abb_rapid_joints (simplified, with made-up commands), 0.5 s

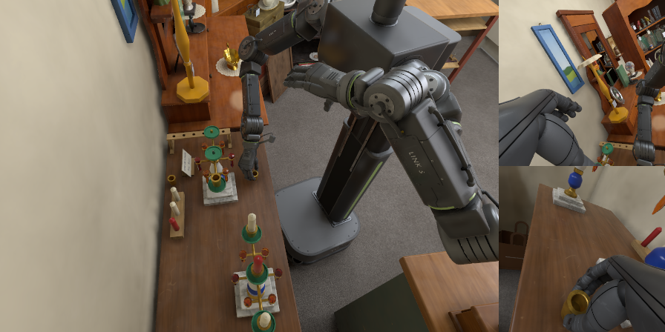R joints 40 41 -92 100 27 -27 47, 370 -47 31, -17 19 -97, 76 65 0, 24, tips 13 18 105, 20 54 105, 5 55 106, -8 34 54, -18 33 49. L joints 56 69 -16 138 120 -63 12, 317 123 562, -2 -48 -88, -45 79 -42, 81, tips 13 10 103, 18 -89 104, 3 -90 105, -11 -90 102, -24 -88 86. Torso joints 834. Base. Camera 619 512 951, -22 -54 -81, -93 38 0
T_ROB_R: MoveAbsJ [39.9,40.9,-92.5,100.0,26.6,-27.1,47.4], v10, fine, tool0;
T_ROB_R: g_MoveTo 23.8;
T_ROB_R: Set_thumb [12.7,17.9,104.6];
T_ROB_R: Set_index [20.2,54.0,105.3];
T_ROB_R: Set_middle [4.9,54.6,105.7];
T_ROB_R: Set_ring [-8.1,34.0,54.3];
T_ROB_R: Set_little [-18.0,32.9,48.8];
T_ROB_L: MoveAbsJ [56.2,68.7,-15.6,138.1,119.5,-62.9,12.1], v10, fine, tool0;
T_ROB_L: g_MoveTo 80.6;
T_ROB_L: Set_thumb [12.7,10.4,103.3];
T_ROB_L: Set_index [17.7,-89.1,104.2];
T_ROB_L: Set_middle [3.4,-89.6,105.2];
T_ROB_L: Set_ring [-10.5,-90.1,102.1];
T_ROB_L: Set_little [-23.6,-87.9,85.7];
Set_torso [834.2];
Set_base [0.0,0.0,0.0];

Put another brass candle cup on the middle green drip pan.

T_ROB_R: MoveAbsJ [39.4,44.2,-88.2,109.4,24.7,-35.4,52.1], v80, fine, tool0;
T_ROB_R: g_MoveTo 8.8;
T_ROB_R: Set_thumb [13.6,32.9,101.6];
T_ROB_R: Set_index [19.3,48.1,103.9];
T_ROB_R: Set_middle [4.6,47.6,103.5];
T_ROB_R: Set_ring [-8.1,33.9,50.9];
T_ROB_R: Set_little [-17.4,33.2,45.3];
T_ROB_L: MoveAbsJ [56.2,68.7,-15.6,138.2,119.5,-62.9,12.1], v10, fine, tool0;
Set_base [0.0,0.1,0.0];
